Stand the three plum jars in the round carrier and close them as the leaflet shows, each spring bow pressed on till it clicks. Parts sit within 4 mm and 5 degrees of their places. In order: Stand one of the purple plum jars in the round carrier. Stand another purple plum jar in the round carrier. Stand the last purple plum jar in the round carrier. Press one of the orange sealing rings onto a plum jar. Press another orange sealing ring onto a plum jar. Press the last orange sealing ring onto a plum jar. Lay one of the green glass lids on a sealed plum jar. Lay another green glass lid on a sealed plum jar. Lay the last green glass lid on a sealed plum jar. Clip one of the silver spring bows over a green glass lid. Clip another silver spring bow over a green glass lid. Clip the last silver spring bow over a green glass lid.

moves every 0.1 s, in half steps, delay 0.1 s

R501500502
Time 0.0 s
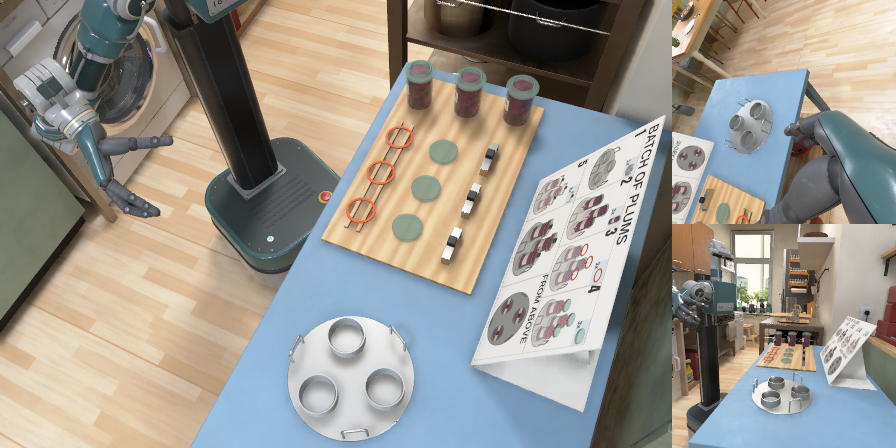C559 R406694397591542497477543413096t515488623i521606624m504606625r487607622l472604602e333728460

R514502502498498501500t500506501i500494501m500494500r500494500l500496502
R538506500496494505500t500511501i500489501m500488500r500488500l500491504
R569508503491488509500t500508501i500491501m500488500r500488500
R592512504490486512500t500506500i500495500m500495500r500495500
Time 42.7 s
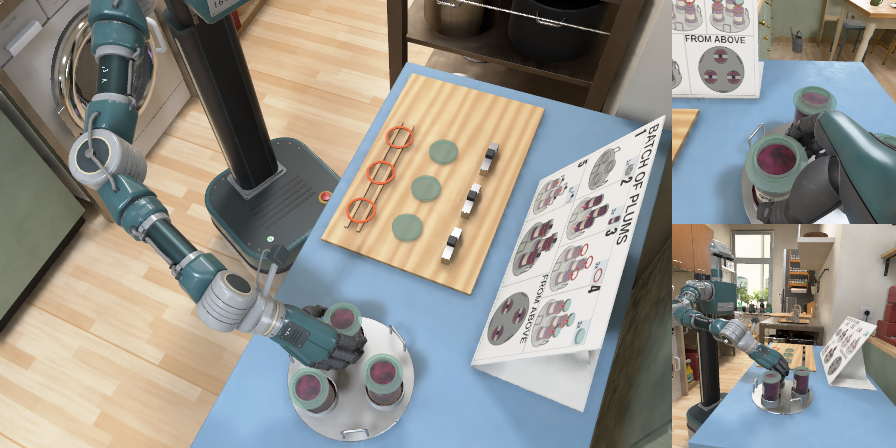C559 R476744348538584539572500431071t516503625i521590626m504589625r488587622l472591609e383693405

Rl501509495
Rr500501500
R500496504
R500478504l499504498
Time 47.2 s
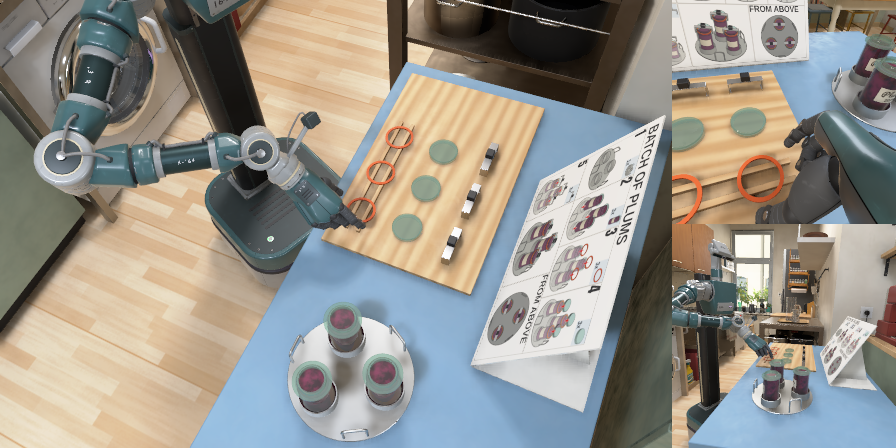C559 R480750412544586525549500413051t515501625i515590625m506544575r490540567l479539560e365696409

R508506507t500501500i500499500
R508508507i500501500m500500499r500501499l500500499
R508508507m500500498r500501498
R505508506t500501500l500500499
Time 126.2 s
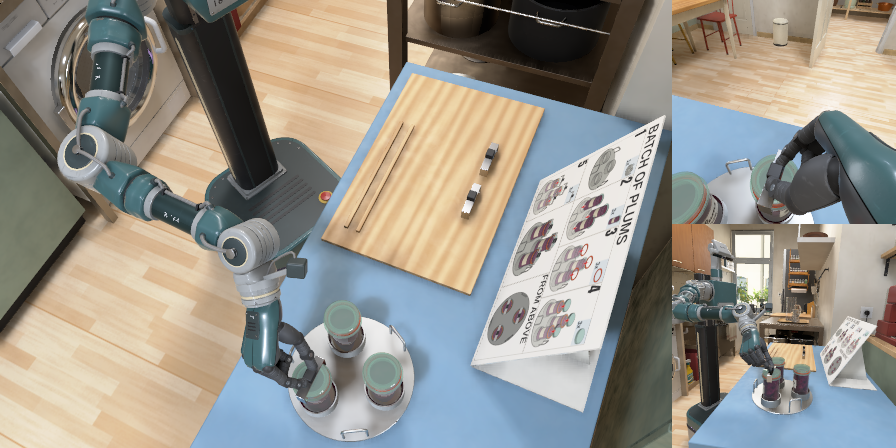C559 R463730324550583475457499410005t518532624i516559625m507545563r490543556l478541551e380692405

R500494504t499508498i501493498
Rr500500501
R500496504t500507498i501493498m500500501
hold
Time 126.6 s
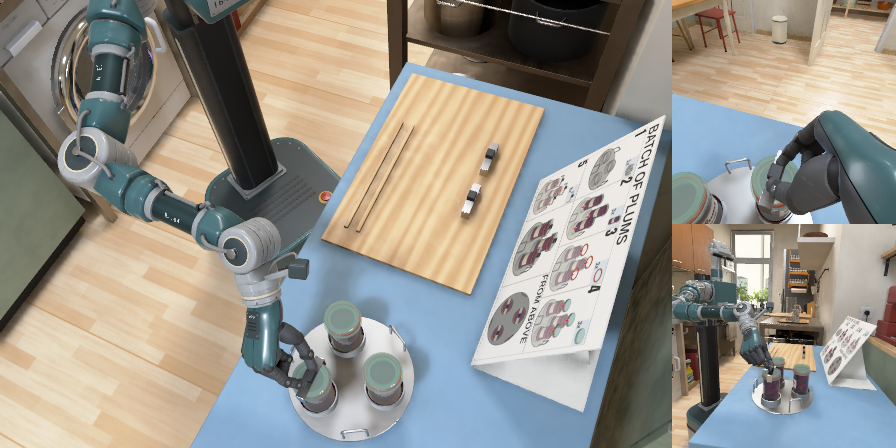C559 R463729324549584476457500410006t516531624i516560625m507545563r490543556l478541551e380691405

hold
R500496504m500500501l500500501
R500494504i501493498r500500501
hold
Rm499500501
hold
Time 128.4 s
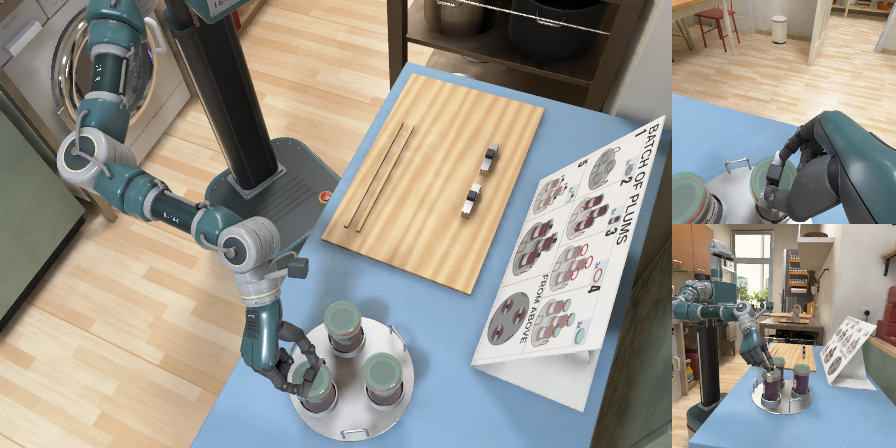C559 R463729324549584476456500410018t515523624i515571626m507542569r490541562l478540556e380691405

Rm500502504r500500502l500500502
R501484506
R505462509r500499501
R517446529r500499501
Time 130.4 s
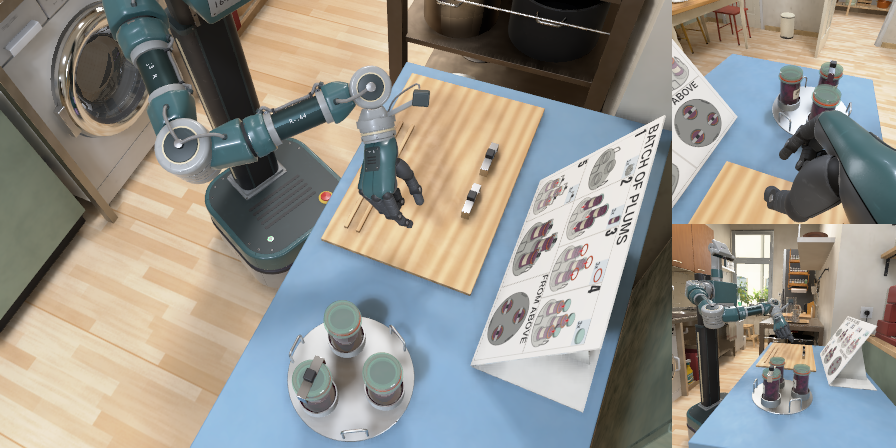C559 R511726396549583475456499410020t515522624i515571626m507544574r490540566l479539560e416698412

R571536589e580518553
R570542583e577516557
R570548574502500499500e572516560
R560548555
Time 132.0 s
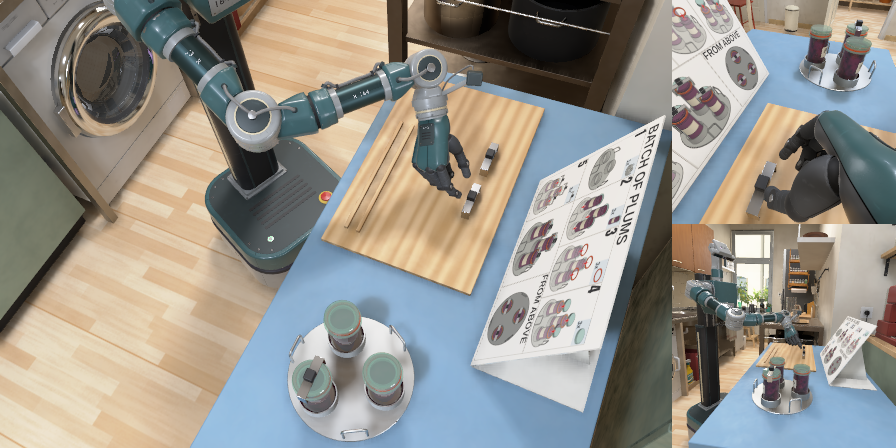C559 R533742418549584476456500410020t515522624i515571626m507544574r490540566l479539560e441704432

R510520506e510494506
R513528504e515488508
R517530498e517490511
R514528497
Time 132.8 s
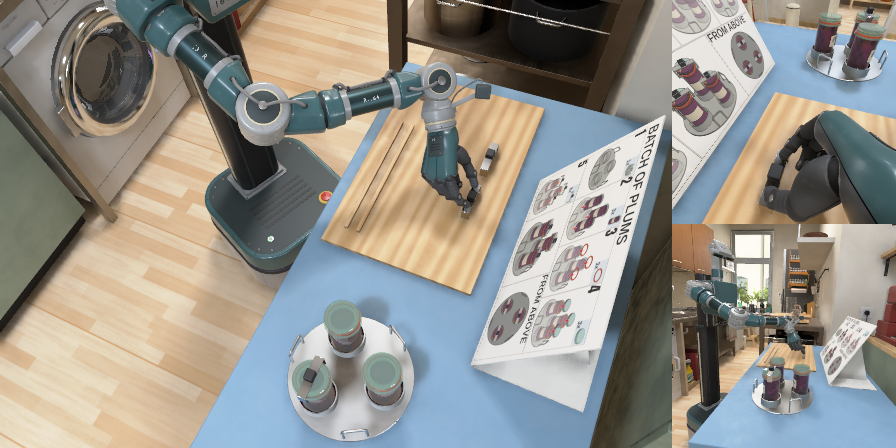C559 R538750418549584476456500410020t515522624i515571626m507544574r490540566l479539560e445703435

hold
Rt500505500i500494500
hold
Rt500505500i500494500
Rt500504500i500494500
Rt500504500i500494500
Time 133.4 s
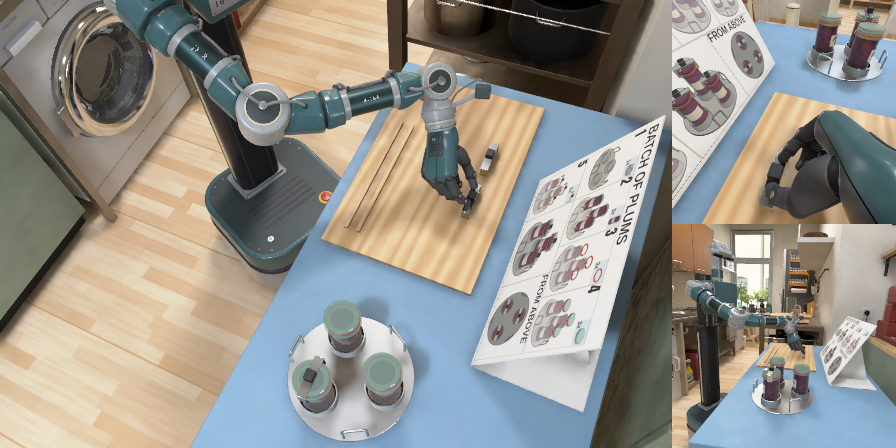C559 R538750418549584476456500410013t515527624i515566626m507544574r490540566l479539560e445703435

Rt500504500i500494500
Rt500504500i501494500
Rt499500500i500498500
Rt500506498i501492497l500500499
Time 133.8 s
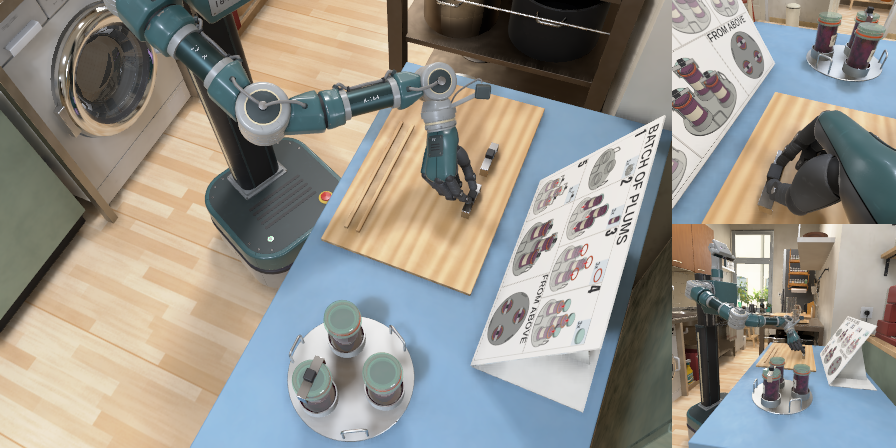C559 R538750418549584476456500410007t515530625i515561626m507544574r490540566l479539560e445703435

Rt501513496i502486495m500500497r500500497l500500497
Rt502518494i503483493l501500497
Rm500500497r500500497
R500488500t502518495i503483494m500500497r500500497l501501497
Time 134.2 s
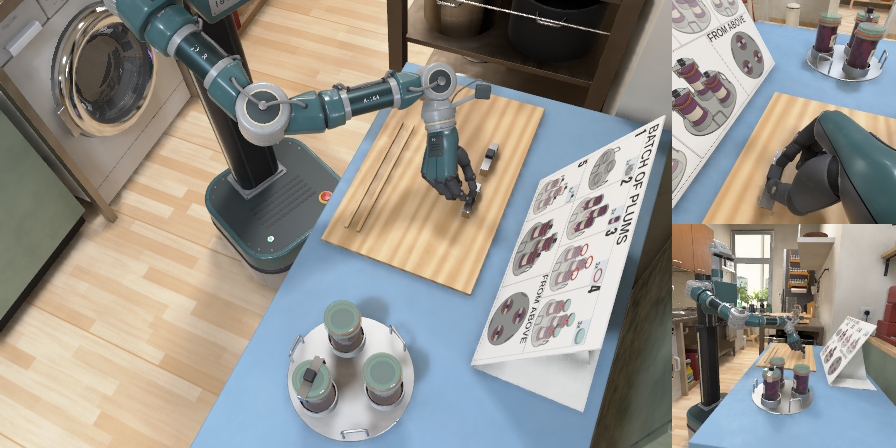C559 R538750418549584476456500410005t515531624i516558625m507544572r490540564l479539557e445703435

R499466498m500500497e501480488
R489444483m500500497r500500497e492466471
R476430458m500500497r500500497l500500498e477462456
R461428434e460464444
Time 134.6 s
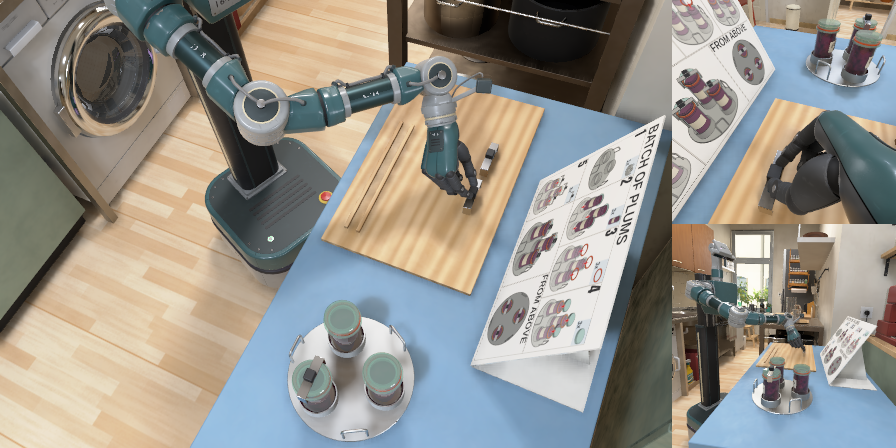C559 R538746417549584476456500410005t515531624i516559626m507544569r490540561l479540555e444700432

R454432420i503483493m500500497r500501497l500500498
R449440411500498500500
R450448409t502517494m500500497l500501499
R449454407e442474453
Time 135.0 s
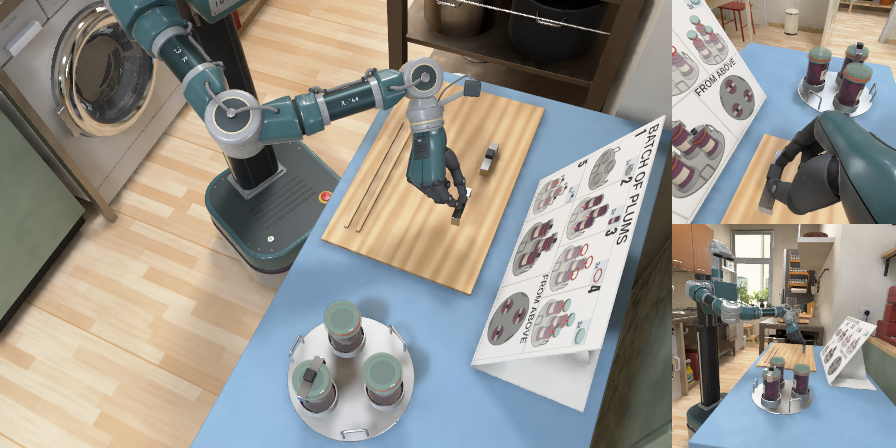C559 R530732403549584476456500410005t515531624i516559626m507544566r490540558l479540553e434693421

R447458406m500501498r499501499l500501499e444470457
R446462404
R446464404
R448468403r500502499l500501499
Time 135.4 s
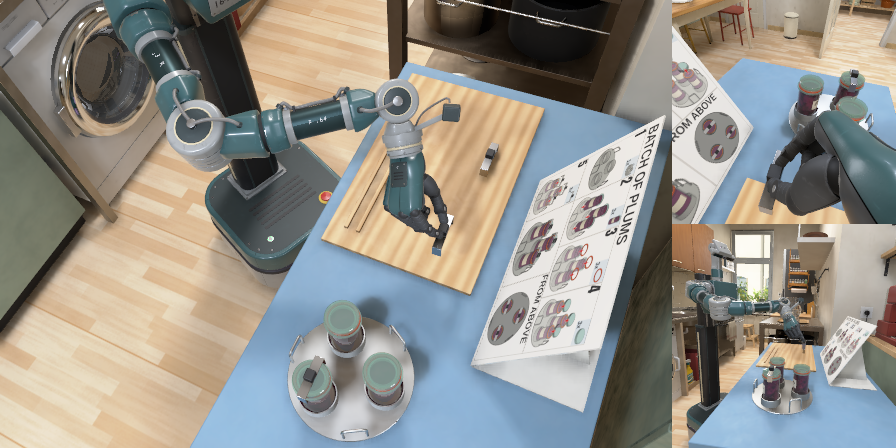C559 R519723384549584476457500410005t515531624i516559626m507545563r490541557l478541552e422688412

R447470401e450480477
R445476402e453480479
R445478402e458484484
R444484401e464486487
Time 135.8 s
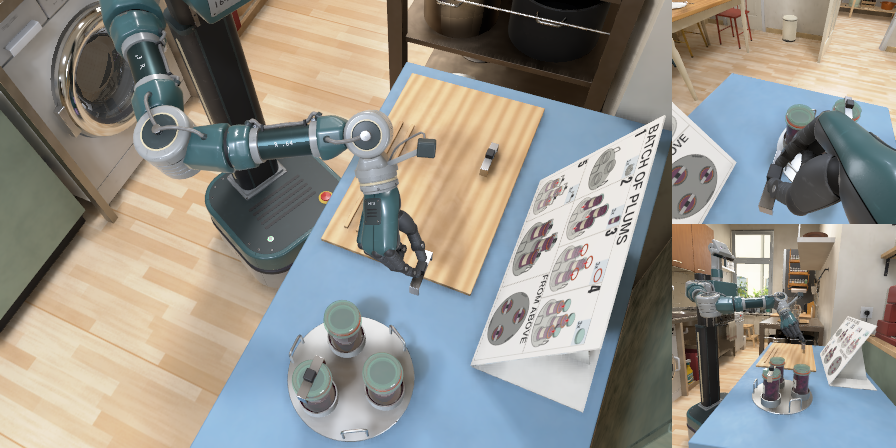C559 R507717361549584477457500410005t515531624i516559626m507545563r490543556l478542550e412684407

R444490401e466488491
R445498402499500498500e474494493
R447510406e482498496
R456524424
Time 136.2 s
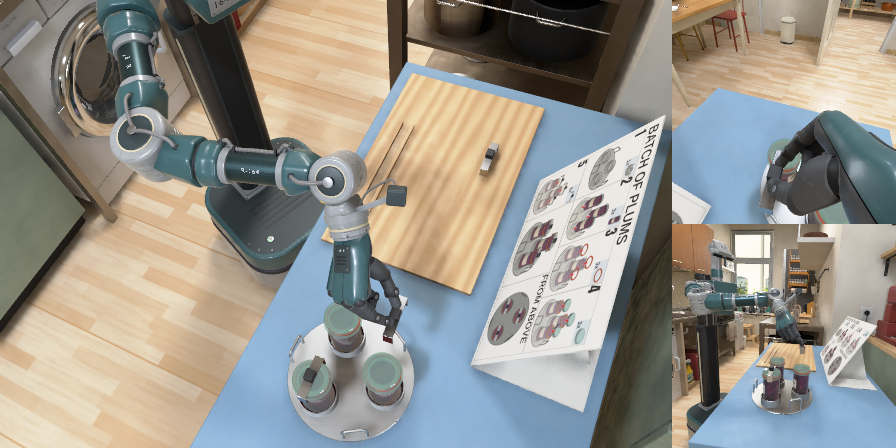C559 R497715342549584477457500410005t515531624i516559626m507545563r490543556l478542550e405682404

R471534452
R487532480
R495518496
hold
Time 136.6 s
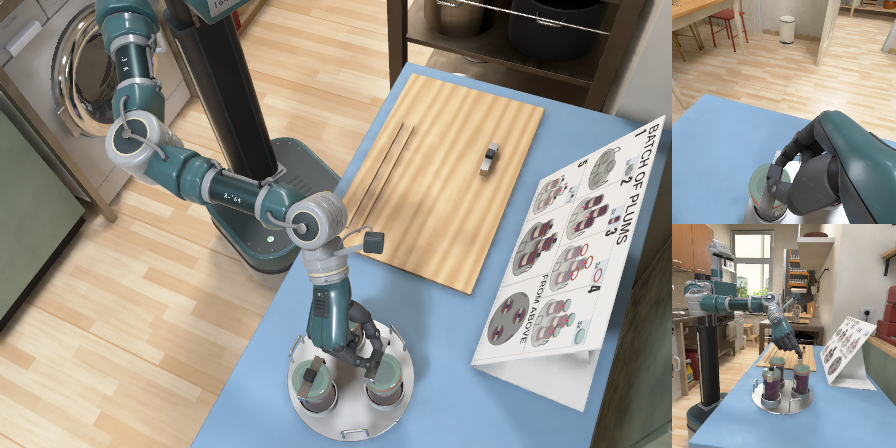C559 R489721328549584477457501410005t515531624i516559626m507545563r490543555l478542550e403683404

hold
hold
Rt503517495
hold
R503502501498502501500
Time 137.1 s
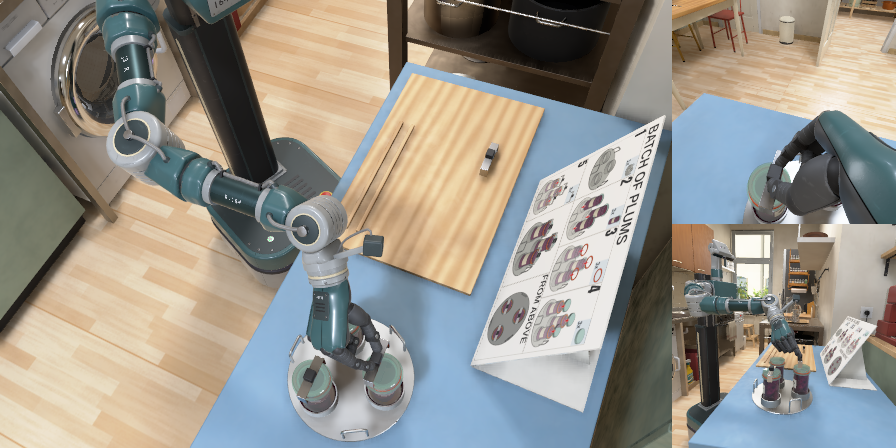C559 R489722328549584477457500410005t515531624i516559626m507545563r490543555l478542550e403684404

R506508499498506501500
R510516497500506500500
R507520496500506500500
R504522498
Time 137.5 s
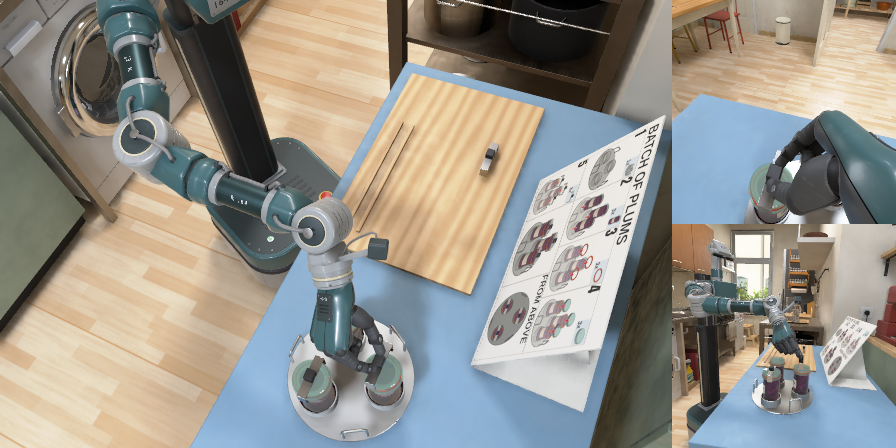C559 R490724327548584475455500411005t516531624i516558625m507545563r490543555l478542550e406684405

R501524502
R499520503
R500512504
hold
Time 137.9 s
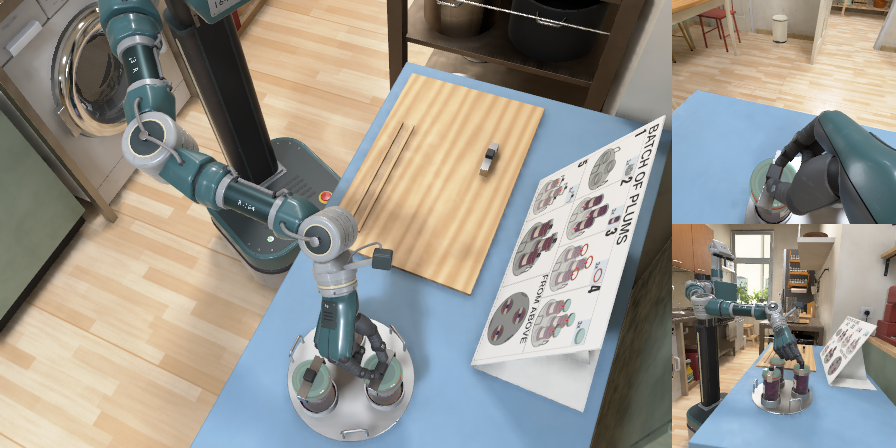C559 R491729326548584475453500412005t516531624i517558625m507545563r490543556l478542550e408687406

R499500503
hold
hold
R499498503500498500500
R499498503500496500500t502518494i502485494
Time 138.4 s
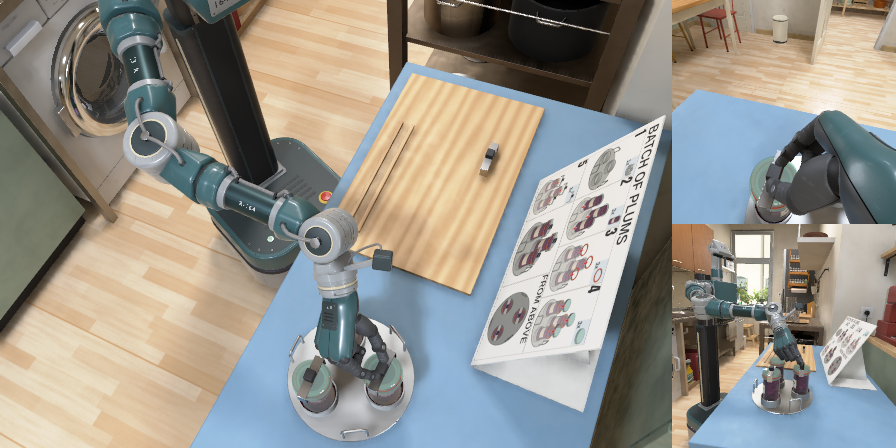C559 R491729326548584474453500412006t517531624i517558625m507545563r490543555l478542550e408687406

R499498503500496500500
R499498503500496500500
R499502503500496500500
R499508503
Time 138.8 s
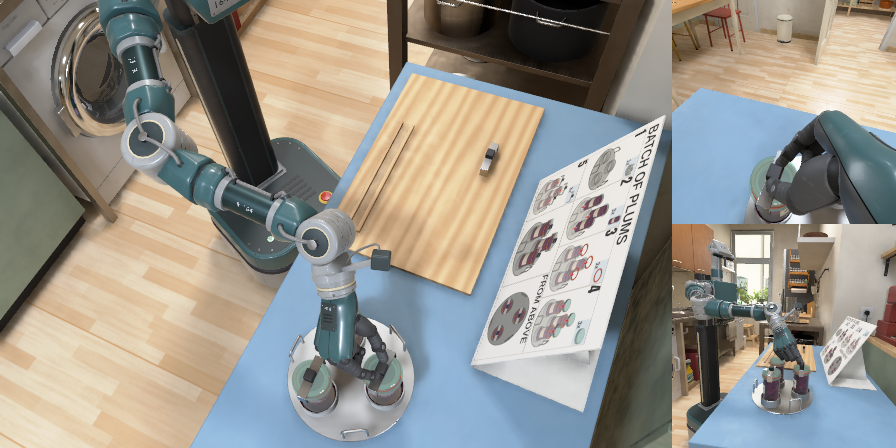C559 R491729326549584476456500410005t517531624i516558625m507545563r490543555l478542550e407687406

R499514503
R499520503
R499526503
R499530503
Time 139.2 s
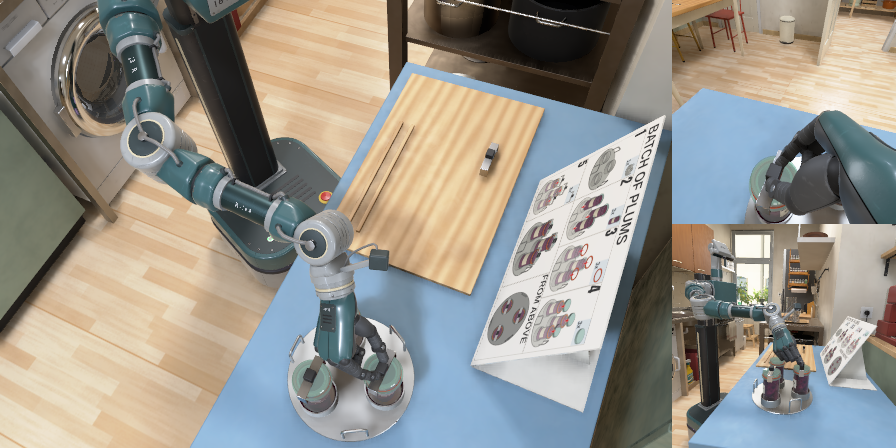C559 R491730326550583476457500410005t517531624i516558625m507545563r490543555l478542550e407687406

R499530503
R499530503t499517495i502483494
hold
hold
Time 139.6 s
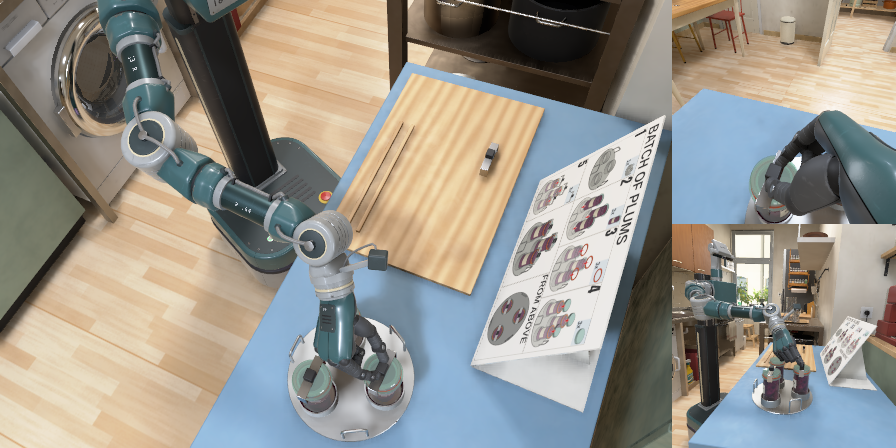C559 R491730326550583476457500410006t518530624i517558625m507545563r490543555l478542550e408688406

R499520503t499515495i502487495
R499510503t499513496i502489496
R499502503t499511497i502491497
R500494504t499510498i501492498
R498492505i501493498
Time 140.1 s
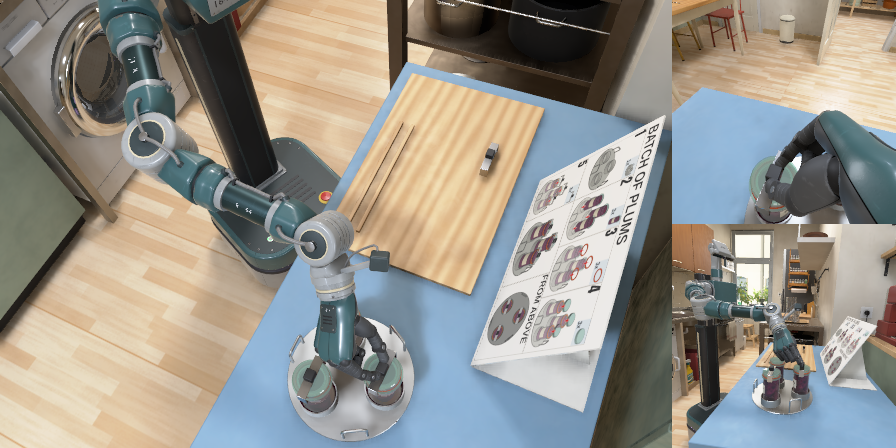C559 R491730326549584477457500410006t517530624i517557625m507545563r490543555l478542550e408688406

Rt499509498
Rr500500501l500500501
Rt500508498i501493498m500500501
hold
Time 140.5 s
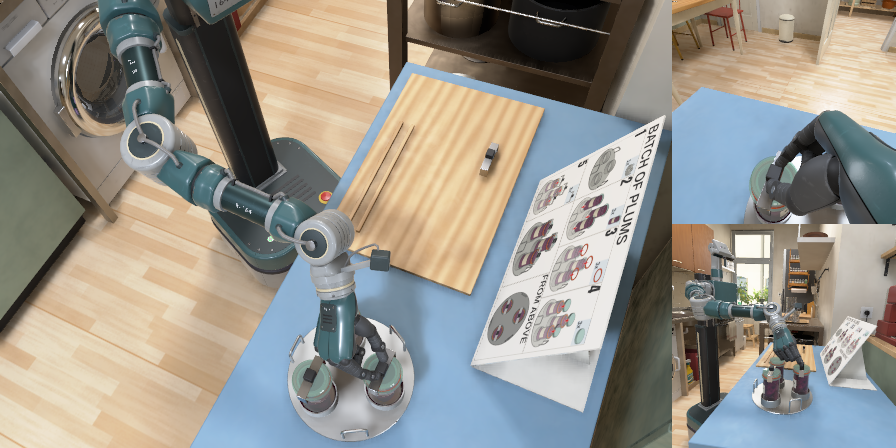C559 R491729326549584477457500410007t516530625i516558626m507545563r490543556l478542551e407687406

Rl501499501
Rt500504499i500496499
R499498503t500499500i500499500m500500499l500500499
Ri500501500l500501499
R499500503t500498500i500501500
Rt500499500i500503500
Rt500498500i500503500
Rt500492500i500510500m500499504r500499502l500498503
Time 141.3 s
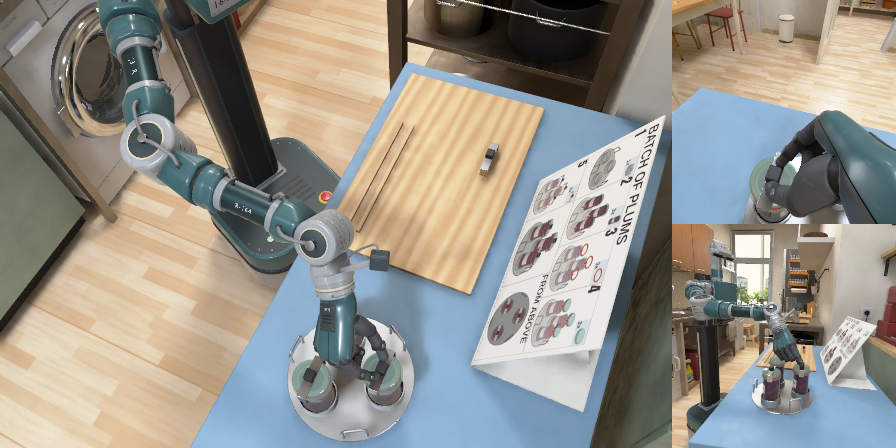C559 R491729326549584477457500410010t516527625i516560626m507545563r490543557l478542551e407687406

Ri499510499r500497504l500499503
Rt499495500m499499508r500497504l501498506
R501498506t499501500m499499507r500497504l501500504
Rm499500506r500500505l500500503
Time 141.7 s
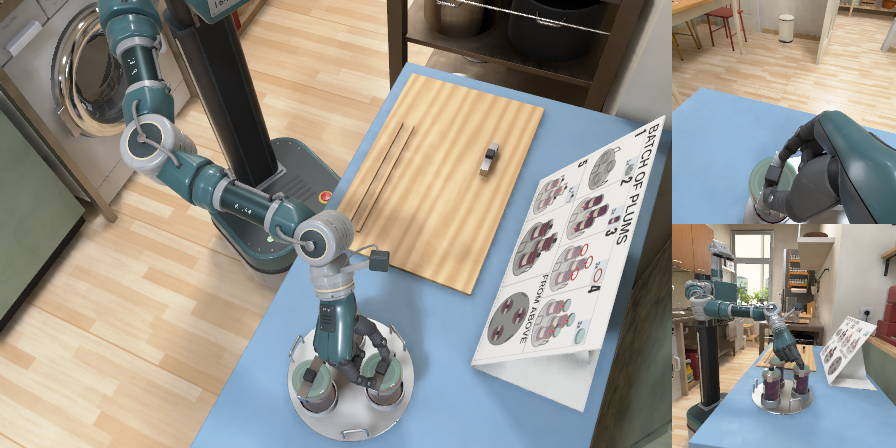C559 R491729326549584477457500410022t516520625i515570625m507544567r490540560l478541554e407687406

Rm500500502l500500502
Rm500500502r500501503
Rm500500502r500500502
R500496504l500500501
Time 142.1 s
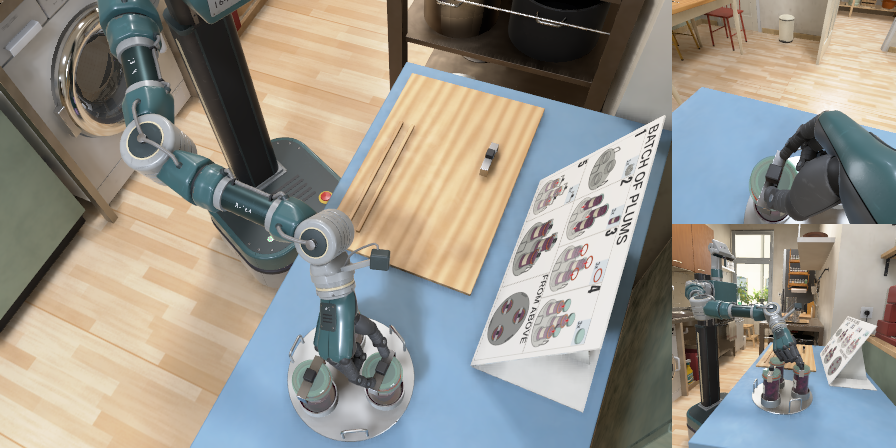C559 R491729326549584477457500410020t515522625i515572625m506543573r490540565l478540558e407687406

R502476508t500500499e501486497
R507454517e497478495
R518444547l501499501e493480495
R530454579e494488497
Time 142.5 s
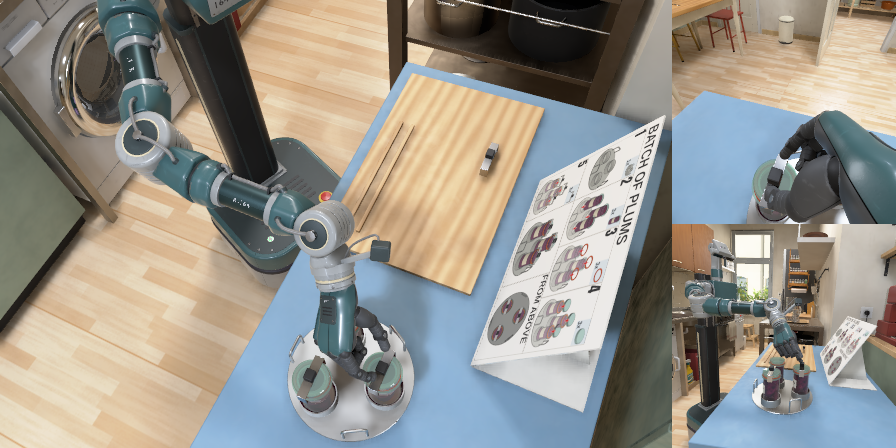C559 R491724328549584476456500410020t515522624i515572625m506543574r490540566l478540559e406685405

R539468601
R541482609
R546492614
R546498614501500502500
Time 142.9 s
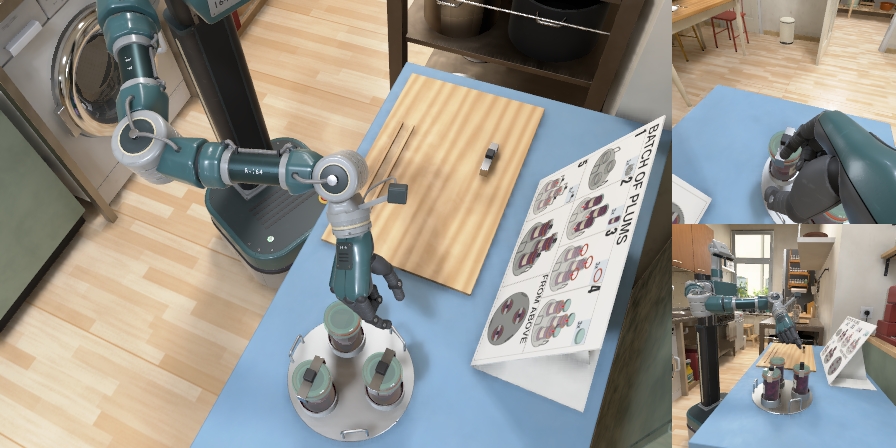C559 R499718348549584476456500410020t515522624i515572625m506543574r490540566l479539560e405684405

R546504614e535508511
R545506612e539508514
R546508611e545510517
R546512611e550514522
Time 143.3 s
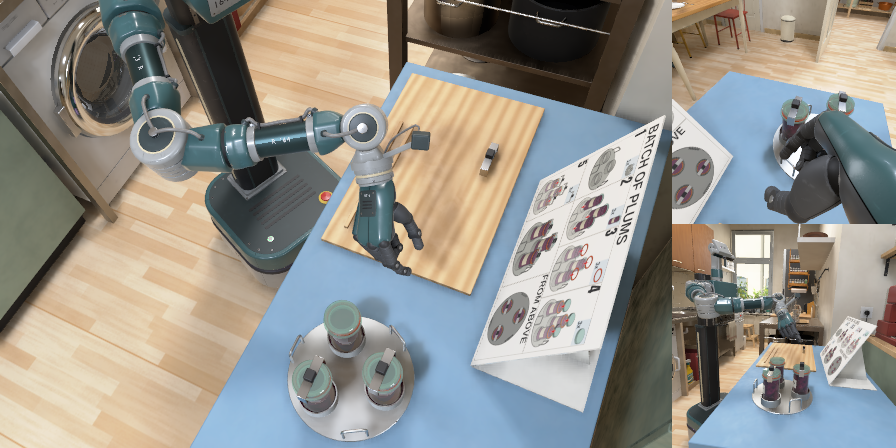C559 R508718370549584476456500410020t515522624i515572625m506543574r490540566l479539560e411686407

R546514611e556514525
R546514611501500502500e559516530
R546516611e560516534
R545518609e563516539
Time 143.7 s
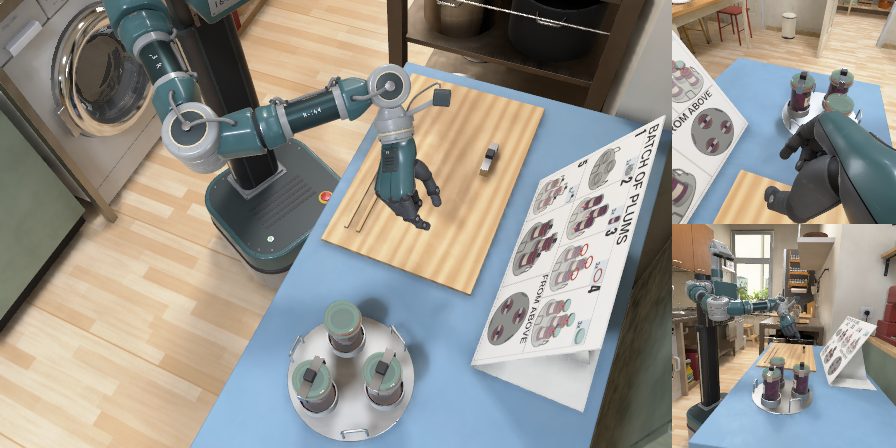C559 R517721392549584476456500410020t515522624i515572625m506543574r490540566l479539560e422689412

R546522607e564520546
R548524606e567516551
R548526606
R548528606e565514561
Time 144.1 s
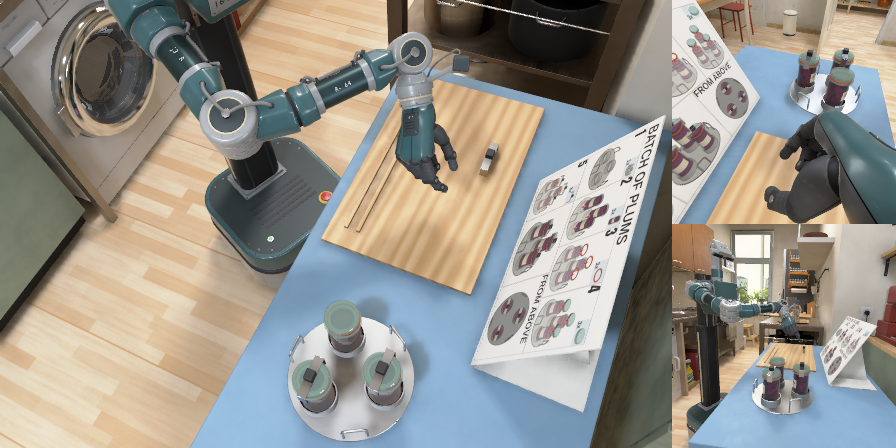C559 R526725411549584476456500410020t515522624i515572625m506543574r490540566l479539560e435692421

R551534602e566500563
R553536599e567494569
R554542591e562504576
R551548582501500502500e554516582
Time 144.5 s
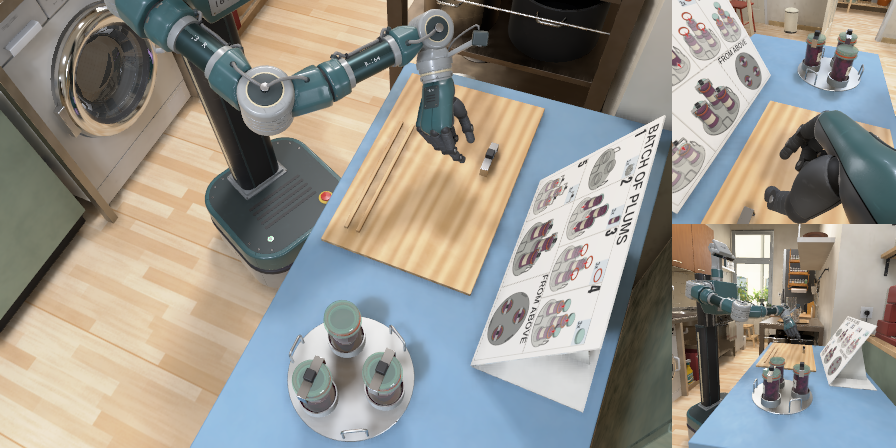C559 R536732431549584476456500410020t515522624i515572625m506543574r490540566l479539560e448693433

R544548554e540514569
R533540528
R516524510
hold
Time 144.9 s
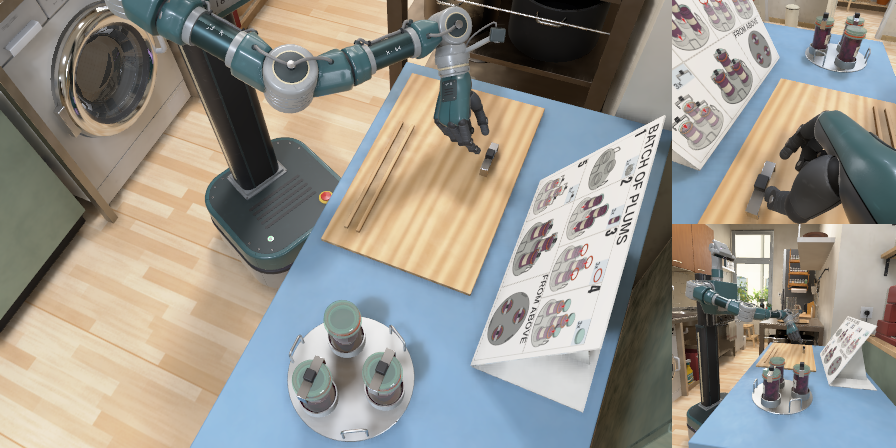C559 R546742444548585476456499410020t515522624i515572625m506543574r490540566l479539560e457696447

hold
hold
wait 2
R496500497
hold
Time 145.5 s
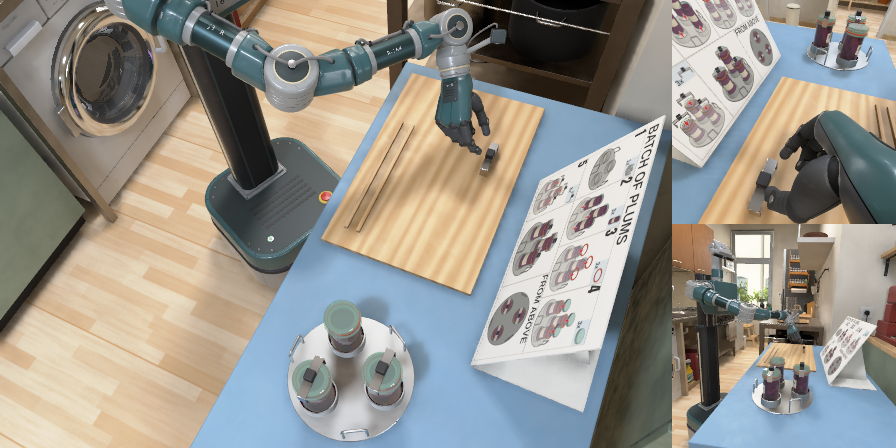C559 R546742444548585476456500410020t515522624i515572625m506543574r490540566l479539560e457696448

hold
hold
R504508503t500502500i500499500
R508516503499498498500i500498500
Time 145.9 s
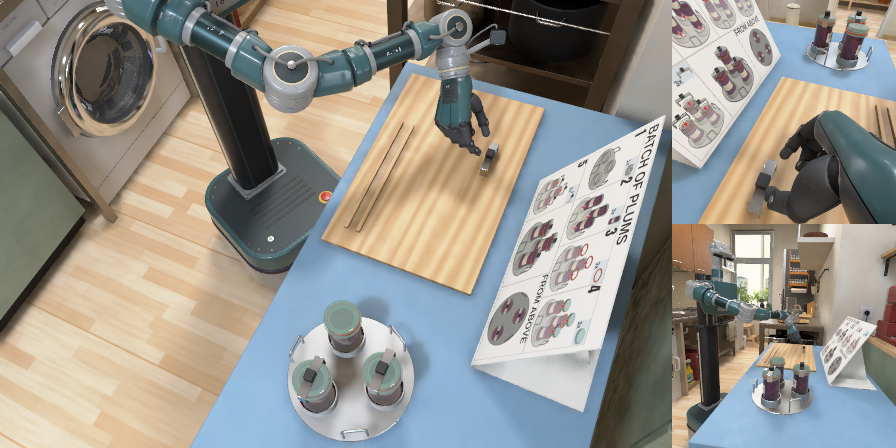C559 R546742443548585476456500410020t515522624i515572625m506543574r490540566l479539560e457696448

R514526502t501506499i501495499m500500497r500500497l500500498
R514528497t500499500i500501500m500501500r500501500l500499500
R513524495t500503500i500497500m500500499r500501499l500500499
R507516496t499498501i499501501m500500502r500500502l500500501
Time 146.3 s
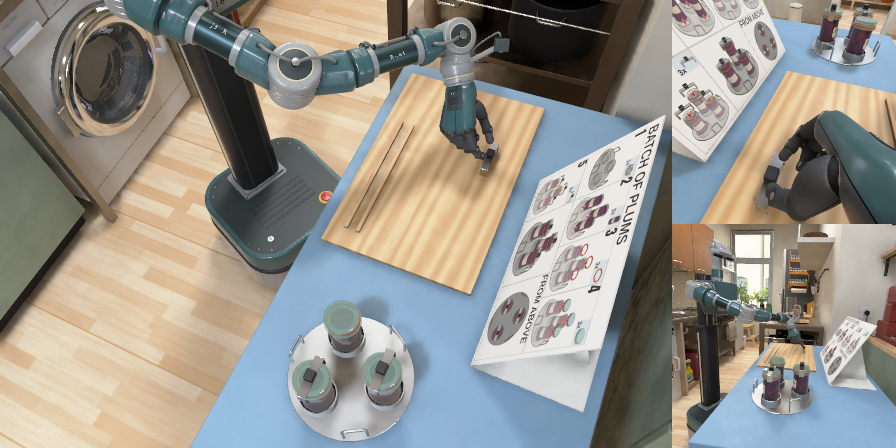C559 R549748443548584476457500410016t515525624i516570625m506544573r490540565l479539559e458698452

R503506501t500501500i500499500m500500501r500500501
R500502500t500498500
Rt500499500
hold
Rt500502500
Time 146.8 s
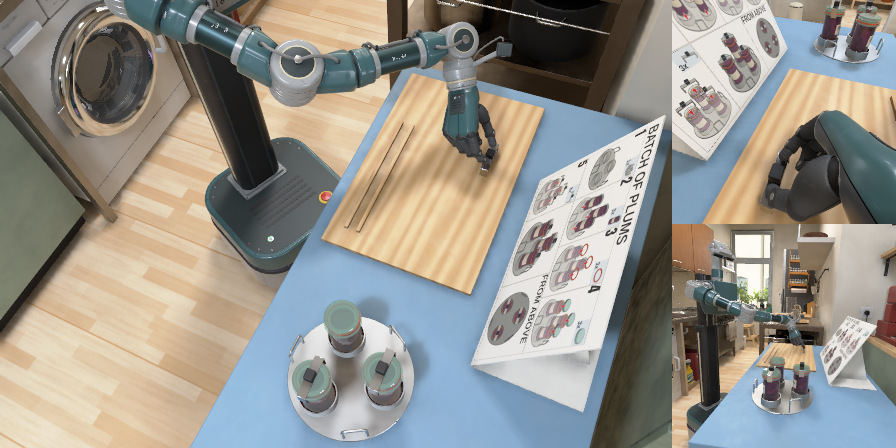C559 R550750442549584477457500410017t515524624i516570625m506543574r490540566l479539559e459698454

Rt500504500i499497500
hold
Rt500504500
Rt500503500i500496500
Rt500503500
